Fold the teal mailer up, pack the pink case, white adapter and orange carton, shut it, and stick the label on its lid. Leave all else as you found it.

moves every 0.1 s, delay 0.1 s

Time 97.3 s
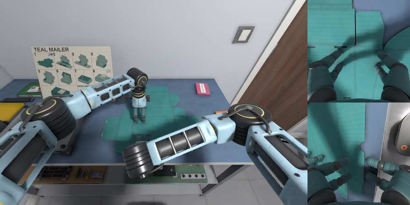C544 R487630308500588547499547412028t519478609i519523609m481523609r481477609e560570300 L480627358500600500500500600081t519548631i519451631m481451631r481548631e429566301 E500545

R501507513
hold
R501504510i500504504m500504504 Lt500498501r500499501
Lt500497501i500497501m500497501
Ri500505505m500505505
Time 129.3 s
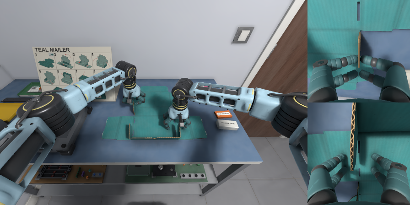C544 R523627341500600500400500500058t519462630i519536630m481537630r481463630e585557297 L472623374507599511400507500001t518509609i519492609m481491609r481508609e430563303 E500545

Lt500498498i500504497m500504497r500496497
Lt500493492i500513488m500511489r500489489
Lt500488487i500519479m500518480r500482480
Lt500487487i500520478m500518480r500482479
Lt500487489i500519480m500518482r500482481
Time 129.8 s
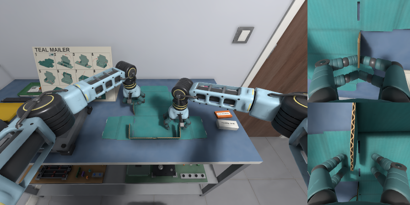C544 R523627341500600500400500500058t519462630i519536630m481537630r481463630e585557297 L472623374507599511400507500000t518507607i519494608m481495607r481505607e430563303 E500545

Li500519481r500482482
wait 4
L501499501
hold
hold
L501496497501500499500
L501492493502500499500
L501490490502500498500
L501490487503501498500
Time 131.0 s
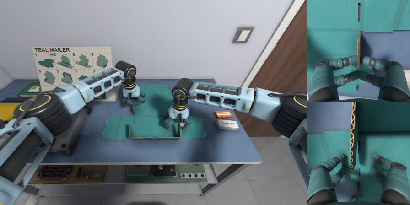C544 R523627341500600500400500500058t519462630i519536630m481537630r481463630e585557297 L472622373507599512400507500000t519507607i519495608m481495606r481504607e427562303 E500545

L501491486505501498500
L501492484507501498500
R503515499500500500500 L501493483509500498500
L502495482509500498500
L502496482510500498500
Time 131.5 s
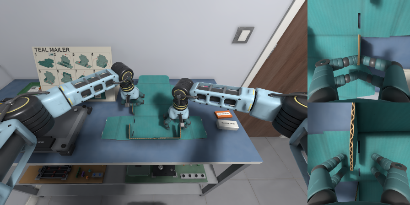C544 R523627340500600500400500500058t519462630i519536630m481537630r481463630e585557297 L472618368510597521401510502000t519507607i519495608m481495606r481504607e416562300 E500545

L502497481510501498500
L502499481510501498500i500519479
Rt500497500i500502498m500501498r500497500 L502500482510501498500
R503513499t500504500i500492497m500491497r500507500 L502502482509501498500
R503511499t500513498i500480493m500478494r500521496 L502504483509501499500
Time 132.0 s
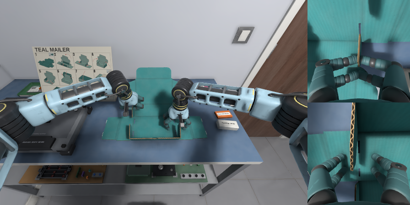C544 R524627341500600500400500500058t519462630i519536629m481537630r481463630e585557297 L472617362513592536401512504000t519507607i519495608m481495606r481504607e405563295 E500545

R503509498t500525494i500465486m500463486r500537488 L502505483509501499500
R501507498t500529490i500463480m500462480r500543481 L502506484509501499500e486502490
R498504497t500525490i500476484m500476484r500532482 L501508485508501498500e488503491
R497500497t500513491i500491488m500491488r500512486 L501510484508501498500e490503492
R499495497t500498495i500506497m500501494r500502491 L501511484507501498500e490507491
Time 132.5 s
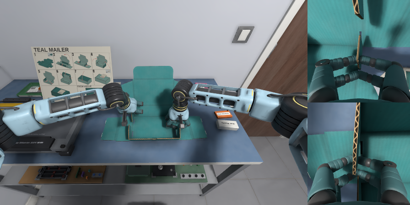C544 R524629339501600500400501500000t519488621i519499612m481505616r481495620e584557296 L472617355515586549401513507000t519507607i519495608m481495606r481504607e398563290 E500545

R501493498t500504491i500504497m500499493r500502490 L502512485506501499500e494509493
R500493498t500492494i500517500m500513496r500487493 L502512488e496508495
R500494498t500499494i500509501m500507497r500493494 Le499505498
R500495499t500490496i500515501m500515497r500487494
R501496500t500499498i500505500m500505499r500495498
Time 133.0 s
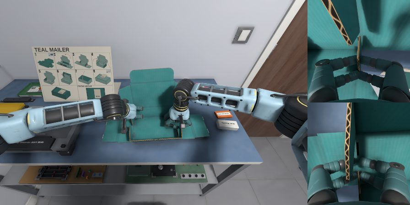C544 R524627339500600500400500500009t519486611i519511609m481512610r481488611e586557296 L472619351517582555401514510000t519507606i519495608m481495607r481504606e395565288 E500545

R500497500t500488499i500513500m500512500r500488500
R499498500t500495500i500507500m500505501r500495501
R498499500t500495500i500506500m500505500r500495500
R498500500t500502500i500499500m500499500r500501500
R498500500
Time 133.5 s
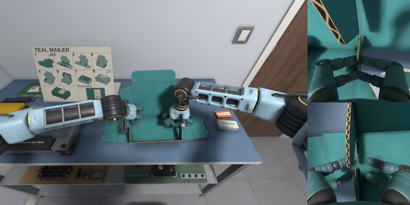C544 R524626339500600500400500500029t519477609i519523609m481523609r481477609e586556296 L472619351517581556401514510000t519507606i519495608m481495607r481504606e395565288 E500545

R498501500t500505500i500496500m500496500r500504500
R498501500t500504498i500493497m500493497r500507497
R498501500t500504500i500495500m500496500r500504500
Rt500503498i500495497m500495497r500505497
R498500500t500509495i500487492m500487492r500513492
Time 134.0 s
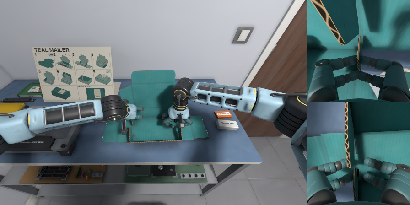C544 R523626339500600500400500500018t519482608i519517608m481517608r481483608e585557297 L472619351517581556401514510000t519507606i519495608m481495607r481504606e395565288 E500545

R498500500t500501500i500498500m500498500r500502500
R498501500t500506497i500491495m500491495r500509495
R498501500t500510493i500487491m500487491r500513491
R498501500t500513490i500483486m500483486r500517486
R497500500t500510492i500487490m500487489r500514489
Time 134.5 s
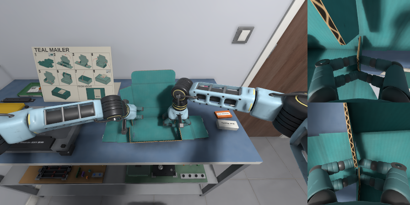C544 R522626339500600500400500500000t519490605i519506603m481507603r481493603e585557297 L472619351517581556401514510000t519507606i519495608m481495607r481504606e395565288 E500545

Rt500510493i500488492m500486490r500515490
Rr500515489
R498500500501500500500i500488490
R498502501507500500500t500510492m500486487r500515486
R499504503515500500500
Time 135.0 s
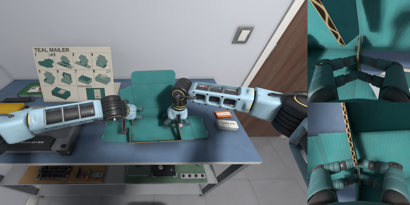C544 R522626339500600501400500500000t519491606i519504604m481506605r481493605e584557297 L472619351517581556401514510000t519507606i519495608m481495607r481504606e395565288 E500545

R499505503520500500500 L499508500
R499504504523500500500 L499508500
R499504504524500500500
R499505503523500501500
R499508502518499501500
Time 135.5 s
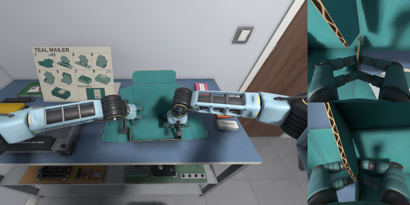C544 R522628341501597526400501501000t518491605i519504603m481506605r481493605e588556295 L472619351517582555401514510000t519507606i519495608m481495607r481504606e395565288 E500545

R500510501t500510493i500488490m500485485r500516484e505512496
R500513501e503514497
R500515500502500500500
R501515500i500487489m500486488r500515487
R501513500
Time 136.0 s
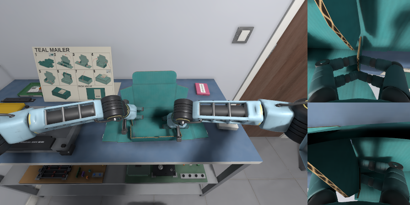C544 R521629343500591541400500500000t518492605i519505604m481506604r481493604e590559294 L473619352517581556401514510000t519507607i519495608m481495607r481504605e395565288 E500545

Lt500487489r500483485
hold
hold
R503507500499498500500t500505496i500493494m500493495r500508495
R503503499499497500500t500500499i500500499m500500501r500500501
Rt500498500i500502500m500502500r500498500
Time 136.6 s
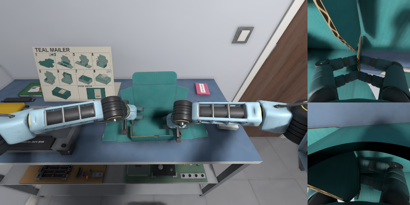C544 R521629343500591542400500501000t518492605i519505604m481506603r481492603e590560294 L473619352517581556401514510000t519507607i519495608m481495607r481503605e395565289 E500545

R502502499t500496500i500504500m500504500r500496500
Rt500493501i500509501m500508502r500492502
R501501499499500500500t500491502i500512503m500510504r500490505
R501497499492500500500t500494503i500509504m500508505
R502494497485500500500r500496504
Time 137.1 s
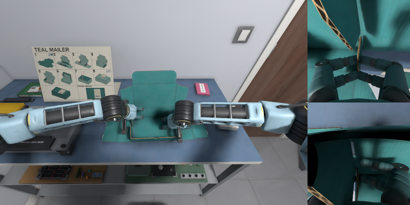C544 R522630342499591541400500499012t518484607i519513606m481513605r481486604e591560293 L472619351517581556401514510000t519507606i519495608m481495607r481504605e395565288 E500545

R502492497479500500500
R502491496476500500500r500500502
R501490495475500500500m500501501
R501490495477500500500
R500493496483499500500
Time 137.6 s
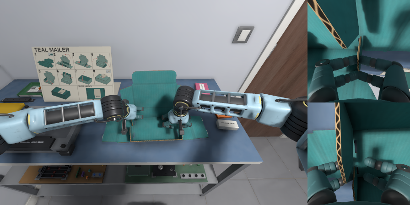C544 R523627340500599515400500499020t518481609i519518609m481518608r481481609e588558295 L472619351517581556401514510000t519507606i519495608m481495607r481504605e395565288 E500545

hold
hold
hold
hold
hold
hold
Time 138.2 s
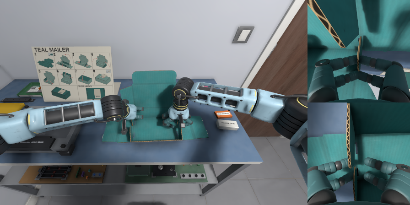C544 R523625338500600500400500498020t518481609i519518609m481518609r481481609e586558296 L472619351517581556401514510000t519507606i519495608m481495607r481504605e395565288 E500545

hold
R501500499
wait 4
R503499500t500502499i500498499m500498499r500503499
R506498500t500505497i500492496m500492496r500509495
R506498500t500502499i500496498m500496498r500504498
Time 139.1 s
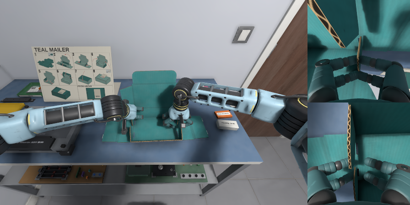C544 R523625338500600500400500498020t518482609i519518609m481518609r481482609e586558296 L472619351517581556401514510000t519507606i519495608m481495607r481504605e395565288 E500545

Rt500508496i500489493m500488493r500511493
Rt500501500i500498500m500498500r500502500
Rt500506497i500492496m500492496r500509496
Rt500500502i500501503m500501503r500500503
Rt500505498i500494497m500493497r500507497
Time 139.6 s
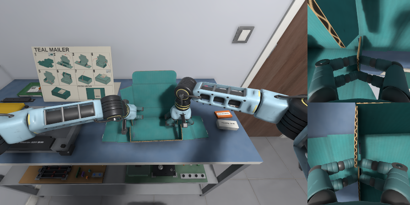C544 R525625338500600500400500498005t518488606i519509604m481509605r481491605e587558295 L472619351517581556401514510000t519507606i519495608m481495607r481504605e395565288 E500545

Rt500508494i500489492m500488491r500512491
Rt500509492i500487489m500486488r500514488
Rt500508494i500488490m500486487r500514487
Rm500486487
Rt500508494i500489491
Rr500514487
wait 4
R500501501505499500500
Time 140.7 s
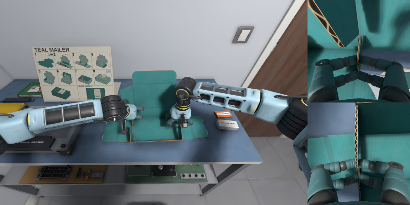C544 R525625338500600500400500498000t518492605i519504603m481506605r481494605e587558295 L472619351517581556401514510000t519507606i519495608m481495607r481504605e395565288 E500545

R500502503510499501500
R499503504514499501500
R499504505516500501500
R498505504516500500500e509497495
R498505504516500500500
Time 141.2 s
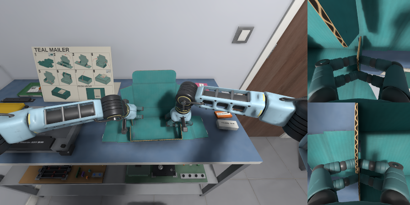C544 R525625340499599515400499497000t518492605i519504603m481506605r481494605e590558294 L472619352517581555401514510000t519507606i519495608m481495607r481504606e395565288 E500545

R497506504515500501500
R497507504514500501500
R497507503514500501500
R497508503513500500500
R498507502509500500500
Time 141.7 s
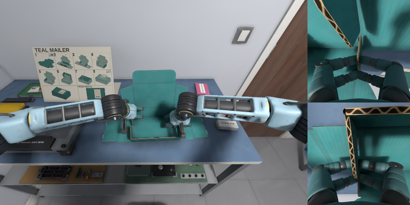C544 R523626342498594535400499497000t518492605i519504603m481506604r481494604e592557293 L472619352517582555401514510000t519507606i519495608m481495607r481504606e395565288 E500545

R499506502i500490492m500486487
hold
hold
R500505501501500500500
hold
hold
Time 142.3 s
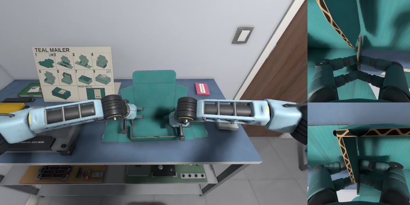C544 R523627342498591540400500497000t518492605i519504603m481506604r481494604e593558293 L472619352517582555401514510000t519507606i519495608m481495607r481504606e395565288 E500545

hold
R500507501
R499510500
R499513500
R499516500
R500518500t500508493i500489490m500487489r500514489
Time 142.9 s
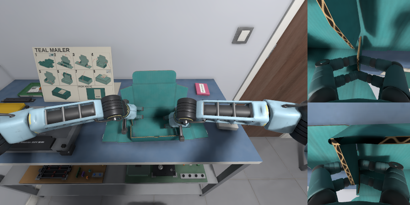C544 R523627342498591541400500497000t518492605i519505603m481506603r481494603e593559293 L472619352517581556401514510000t519507606i519495608m481495607r481504606e395565288 E500545

R501519500
R501518500m500487491r500513492
hold
hold
hold
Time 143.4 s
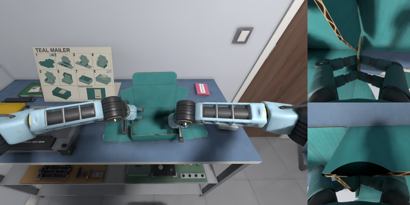C544 R522629343498590543400500497000t518492605i519505604m481506601r481493601e592560294 L473620352517581556401514510000t519507607i519495608m481495607r481503605e395565289 E500545

Lt500490492i500516485m500515487r500487489
Lt500496498i500506496m500505496r500495497
Lt500501500i500499500m500499500r500501500
Lt500503500i500497500m500497500r500503501
Lt500505500i500495499m500496499r500506501
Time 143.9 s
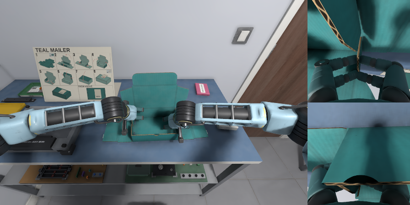C544 R522629343498590543400500497000t518492605i519505604m481506601r481493601e592560294 L473620352517581556401514510000t519508607i519493609m481492608r481503604e395566289 E500545

Lt500510501i500490499m500493500r500512504
Lt500510502i500491500m500494501r500515507
Lt500509502m500495501r500517508
Lt500506502i500498501m500497501r500517509
Lt500502501r500513508
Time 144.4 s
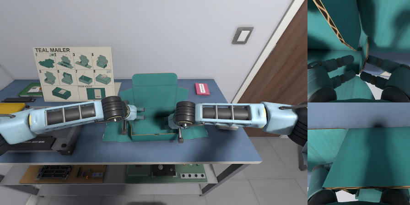C544 R522629342498590543400500497000t518492605i519505604m481506601r481493601e592560293 L472621352517582555401514510021t519520609i519483609m481485608r481515606e395565289 E500545

L501499501t500505501i500493501m500491501r500509502
L502487495498500499500t500507503i500489504m500488504r500507503
L503473489497499498500t500506503i500490503r500505502
R502511501 L505460486495499497500
L507454489494498497500
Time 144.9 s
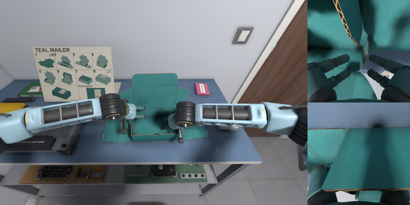C544 R522629342498590543400500497000t518492605i519505604m481506601r481493601e593560293 L473616349518582554402516509038t519528612i519474612m481474612r481527612e395564288 E500545

L509457503494499498500
L511463520494499499500e516481515
L513469535495500500500
L513473540495500500500
L510481531
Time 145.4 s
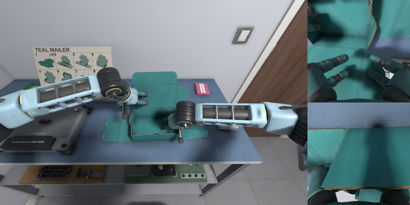C544 R522629342498590543400500497000t518492605i519505604m481506601r481493601e593560293 L477600354519586547402518506040t519528612i519472612m481472612r481528613e398557292 E500545

R502511501 L504490515498501499500t500508506i500491507m500491507r500509507
L488497492496502496500t500513514i500489513m500489513r500514515
R501511501 L473500473492503492500i500490513m500489513r500515516
L461501461489504490500i500492509m500492509r500517513
L457502457487504488500m500496504
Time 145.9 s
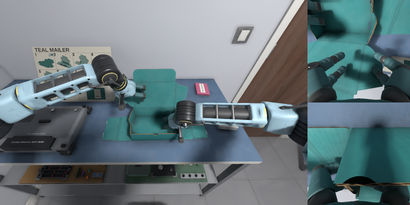C544 R522629342498590543400500497000t518492605i519505604m481506601r481493601e592560293 L473595354524588541403524506063t519541625i519462624m481461624r481540626e398556292 E500545

R501510501 L461505460485504488500t500501501
L466509466483504488500r500497498
L471513474481503489500r500493496
R502509502497499500500 L475516481480502489500
R502506502494499500500 L475518484481502489500
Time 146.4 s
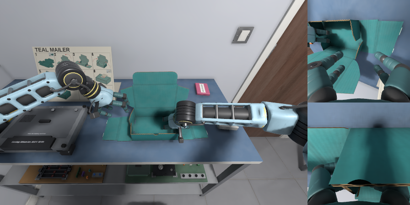C544 R522629342499590543400500497000t518492605i519505604m481506601r481493601e593560293 L459598339541589520409541504068t519542627i519458627m481458627r481544628e383558277 E500545

R502502503491499500500 L473519486483502488500
R502498504489499499500 L465521483488502485500
R501496505488500500500e493492505 L459524482494501482500
R500494504487500500500 L462528483498500482500
R500493502487500500500r500514489 L470532486500500484500
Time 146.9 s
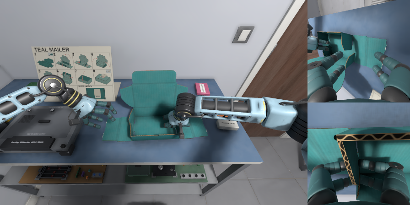C544 R523627342499595532400500497000t518492605i519505604m481506602r481493603e591558293 L446606331559581502419559497068t519542627i519458627m481458627r481542627e377561265 E500545

R500493501488500500500 L483536490501500487500
R501494501488500500500m500487489r500514487 L492537494501500490500
R501495502488500500500 L497527496
R500495502489500500500 L500515497500500497500
R500497501492499500500 L506506498
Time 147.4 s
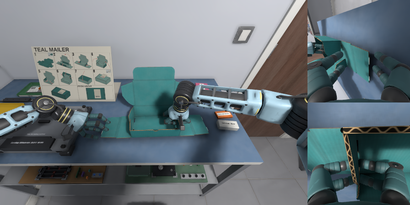C544 R523625343499599516400500497000t518492605i519505604m481506603r481493604e588556294 L440619328571570503430571498068t519542627i519458627m481458627r481542627e374563257 E500545

L512504499
Rt500507494i500489490m500487488 L519502500
R501501499499500500500 L524501500
L527500500
R501502498500500500500 L527500501
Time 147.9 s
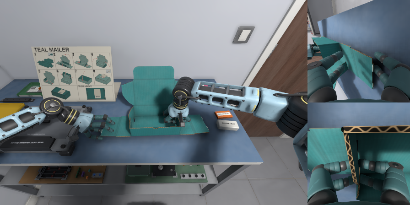C544 R523624343499599511400499496000t518492605i519505604m481506603r481493604e587556295 L446621328572570502430572497068t519542627i519458627m481458627r481542627e375565259 E500545

R501506497506500500500 L520499505
R501511496512500500500t500507495i500489491m500487487r500515486 L511498510
R501515495517500500500 L504497514r500499500
R501517494518500501500 L500497515
R500518495517500501500 L499498516e506500512
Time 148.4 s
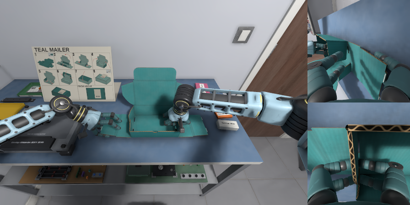C544 R523627343500597525400500497000t518492605i519505604m481506603r481493603e589557295 L452620332572570502431572497068t519542627i519458627m481458627r481542627e377567264 E500545

R500517495515500501500 L499498515
R500516495t500508493i500489489m500487491r500514490 L500498511
R501515494
R500512496501499500500 Lt500499500
R499512496500499500500
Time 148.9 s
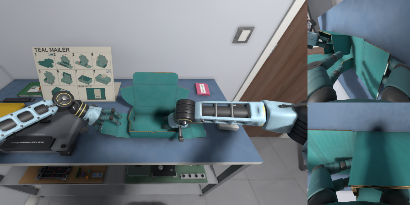C544 R523629343499591541400500497000t518492605i519504603m481506602r481494602e592559293 L451620337572569502431572497068t519542627i519458627m481458627r481542627e379567268 E500545

hold
hold
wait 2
R501511496
hold
L501499499
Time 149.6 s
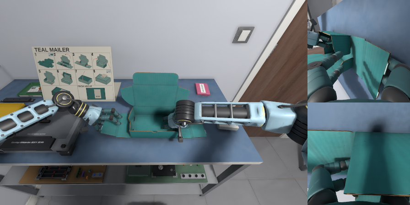C544 R522630343499591542400500497000t518492605i519504603m481506602r481493602e592559293 L451620337572569503431572497068t519542627i519458627m481458627r481542627e379567268 E500545

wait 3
L505486499
L510473499
L517463499
L522462499
L527464500
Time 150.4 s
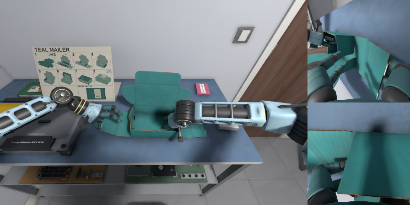C544 R522629343498591542400500497000t518492605i519504603m481506602r481493602e592559293 L454613336572570503430572498068t519542627i519458627m481458627r481542627e379565268 E500545

L531467501t500498499r500499500
L536471501r500498500
L541476501t500495500r500496500
L546482501t500493500
L549488502t500492501r500493500
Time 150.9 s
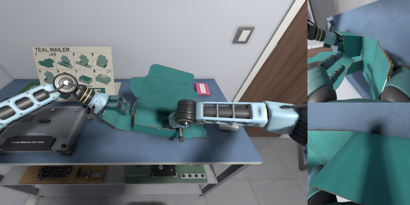C544 R523629343497591542400498497000t518491606i519505603m481506601r481491603e593559292 L465600337571570503430571497072t519547626i519458627m481458627r481546626e382563273 E500545

Rm500488493r500517488 L547496502t500493500
L544503502t500494501r500495500
L547517501t500491501
Rt500510491m500490495r500519484 L549526501t500486501r500488501
L543525501t500479501r500482501
